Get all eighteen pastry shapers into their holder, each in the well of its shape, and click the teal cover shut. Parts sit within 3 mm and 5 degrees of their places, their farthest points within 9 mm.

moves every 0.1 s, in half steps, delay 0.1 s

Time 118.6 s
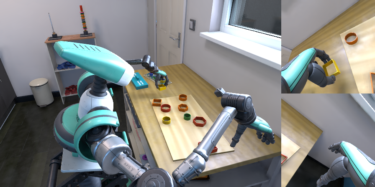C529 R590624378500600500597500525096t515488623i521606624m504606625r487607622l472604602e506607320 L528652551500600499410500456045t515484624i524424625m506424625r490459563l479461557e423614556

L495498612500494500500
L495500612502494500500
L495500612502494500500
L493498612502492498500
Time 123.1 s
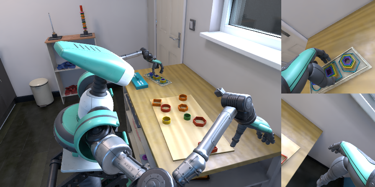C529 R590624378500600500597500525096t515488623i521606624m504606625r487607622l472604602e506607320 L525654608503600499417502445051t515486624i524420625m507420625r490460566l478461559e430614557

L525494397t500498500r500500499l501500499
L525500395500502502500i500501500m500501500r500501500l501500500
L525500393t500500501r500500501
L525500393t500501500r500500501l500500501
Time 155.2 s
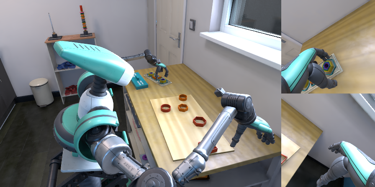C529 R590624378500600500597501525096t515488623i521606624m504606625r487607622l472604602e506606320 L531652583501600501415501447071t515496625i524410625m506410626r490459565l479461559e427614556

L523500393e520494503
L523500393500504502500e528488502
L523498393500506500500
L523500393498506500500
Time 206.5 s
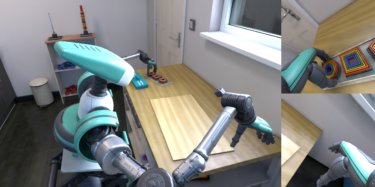C529 R590624378500600500597500525096t515488623i521606624m504606625r487607622l472604602e506607320 L513664632496600504430500429062t515494625i523417626m506417626r490459564l478460558e435615557

L500488500t500503500i500493500m500493500r500500501l500500501
L498476500t500501500
L494460496500504500500r500500502
L485450487500510500500t500498500i500502500m500504500l501501501
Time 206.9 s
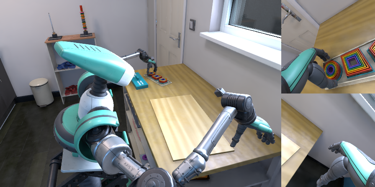C529 R590624378500600500597500525096t515488623i521606624m504606625r487607622l472604602e506607320 L513661632496600504429500429071t515497625i523411626m506411626r490459565l478460559e435615557

L466450470498518500500t500492500i500508500m500510500
L445458452496526500500t500489500i500510500m500512500
L430474439496530498500t500489500i500511500m500512500
L422490433496532498500t500490500i500511500
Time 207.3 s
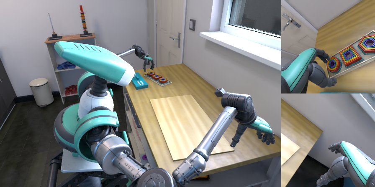C529 R590624378499600500597501525096t515488623i521606624m504606625r487607622l472604602e506607320 L505651624497600503420500440054t515488625i523419626m506421626r491459566l479461559e425614556

L422500433494530498500t500490500i500505500m500506500
L428502435494530500500t499497500i500506500m500504500e418518472
L440506444494526500500t499497500
L451512455496522498500t500499499m500502499
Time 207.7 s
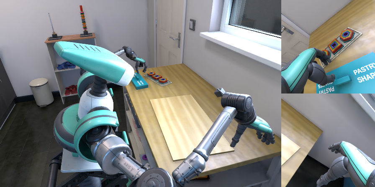C529 R590624378499600500597501525096t515488623i521606624m504606625r487607622l472604602e506607320 L489651611499600502409500459036t515480625i523428626m506429626r491459566l479461559e405616551

L464516470496516498500t500497499i500502499r500500499l500500499
L477516480496510500500t500499500r500501500l500499500
Lt500499501i500499500l500500501
L498504496t500499500l500500501
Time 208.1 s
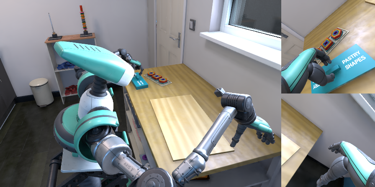C529 R590624378500600500597500525096t515488623i521606624m504606625r487607622l472604602e506607320 L483654605500600500405500468032t515478624i523431625m506430625r491460566l479461559e396619547

Lt500499500m500499501
hold
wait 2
L498504502
L498510504500498500500
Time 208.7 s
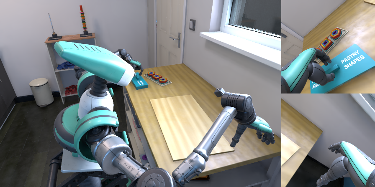C529 R590624378500600500597500525096t515488623i521606624m504606625r487607622l472604602e506607320 L483654604500600499405500468032t515477624i523429626m506429626r491460566l479461560e396619547

L496514504
L496516504500498500500
L498520502
L500520500t500497500i500503500m500504500
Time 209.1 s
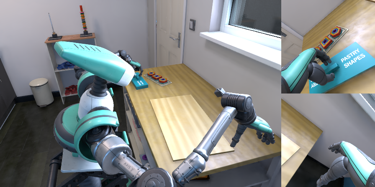C529 R590624378500600500597500525096t515488623i521606624m504606625r487607622l472604602e506607320 L482657605500600499406500467032t515477624i523429626m506429626r491460566l479461560e395619547

L500516500t500495500i500505500m500506500
L500510500t500495500i500505500m500506500
Lt500495500i500506500m500506500
Lt500496500i500506500m500506500
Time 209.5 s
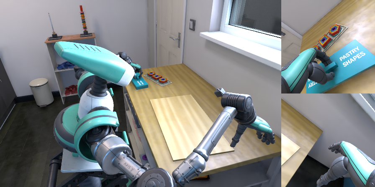C529 R590624378500600500597500525096t515488623i521606624m504606625r487607622l472604602e506607320 L482660605500600500406500467023t515473624i523434626m506435626r491460566l479461560e395619547

Lt500496500i500506500m500506500
Lt500496500i500506500m500506500
L498500500t500498500i500506500m500506500
Lt499500500i500506500m500501499
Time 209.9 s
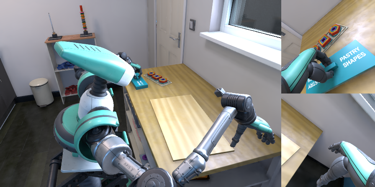C529 R590624378500600500597500525096t515488623i521606624m504606625r487607622l472604602e506607320 L482660605500600500406500467013t515469625i523441626m506441626r491460566l479461560e395619547

Lt500491497i499504498m500504497r499499499l500500499
Lt501481494i499506497m499507496r500500497l500500497
Lt503475491i498508496m499510496r500500497l501500497
L500498500i498510496m499510496r500500497
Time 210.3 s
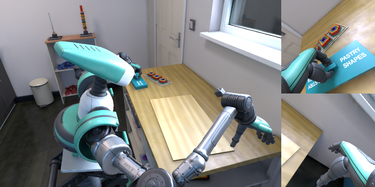C529 R590624378500600500597500525096t515488623i521606624m504606625r487607622l472604602e506607320 L482661605500600500406500467011t515468624i524443626m506443625r490460565l479461559e395619547

L500488500r500500497l501499497
L500476500r500500497
L502458500t502478492r500500497l500500498
L506444500m500511495r500500497l500500498
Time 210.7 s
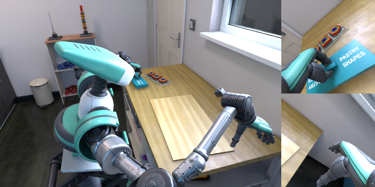C529 R590624378500600500597501525096t515488623i521606624m504606625r487607622l472604602e506607320 L482659605500600499406500467010t515467624i523442626m506443626r490460561l479460555e395619547

L530442506500496500500
L559452514502490500500r500499498l500499498
L583472522502486500500
L595488524500486500500
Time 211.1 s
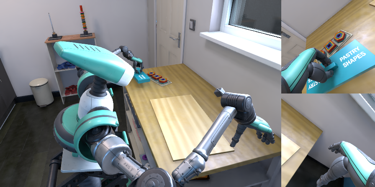C529 R590623378500600500597500525096t515488623i521606624m504606625r487607622l472604602e506607320 L488648607500600500407500463010t515467624i523443626m507443626r491460558l479460553e401617550

L601496525500486500500r499499499l500499499
L601498525502486500500
L597500524502486500500
L591502522502486498500i498511496r500499499
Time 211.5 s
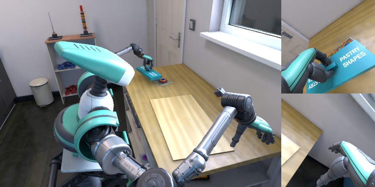C529 R590624378500600500597500525096t515488623i521606624m504606625r487607622l472604602e506607320 L509646612500600499411500454010t515467624i523443626m507443626r490459557l478459552e420614556

L575510519502488498500e576488505
L559516516502490500500
L539514513502492500500
L522518505
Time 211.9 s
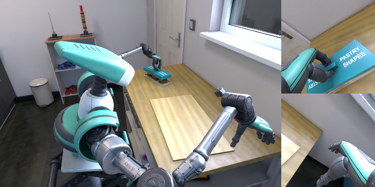C529 R590624378500600500597500525096t515488623i521606624m504606625r487607622l472604602e506606320 L525648616500600499415500447010t515467624i523442626m507443626r490458556l478458551e437612556

L508510503500498498500
hold
hold
hold
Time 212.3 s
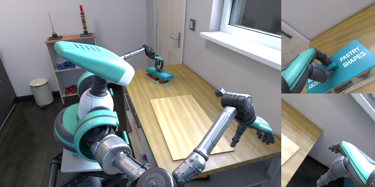C529 R590624378500600500597501525096t515488623i521606624m504606625r487607622l472604602e506606320 L528651617500600500417500445010t515467624i523443626m507443626r490458556l478458551e440613556

L494500496502500500500
L488502493504500498500
L483504491
L481506489504500498500
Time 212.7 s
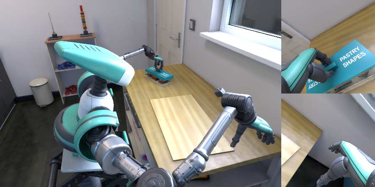C529 R590624378499600500597501525096t515488623i521606624m504606625r487607622l472604602e506606320 L527651617501600501417501445010t515467624i523443626m507443626r490458556l478458551e437613556

L485510489504500498500
L489514491502500498500
L492516495
L496514498
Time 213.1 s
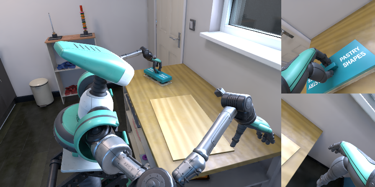C529 R590624378500600500597500525096t515488623i521606624m504606625r487607622l472604602e506606320 L524653615502600504417504445010t515467624i523443626m507443626r490458556l478458551e431614557

L498510500
L500506500
hold
hold
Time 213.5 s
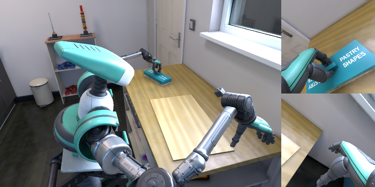C529 R590624378500600500597500525096t515488623i521606624m504606625r487607622l472604602e506606320 L524656615502600504417504445010t515467624i523443626m507443626r490458556l478458551e430614557

L500498500
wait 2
L500498500
L502500502
hold
L500502500t503478493r500499499
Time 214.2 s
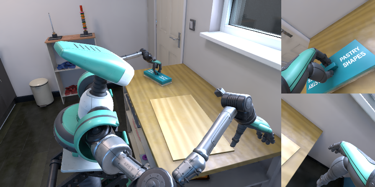C529 R590624378500600500597500525096t515488623i521606624m504606625r487607622l472604602e506606320 L524657615502600504417504445010t515467624i523443626m507443626r490458556l478458551e431614557

L498504498
L498506500
L498506500
L500504500
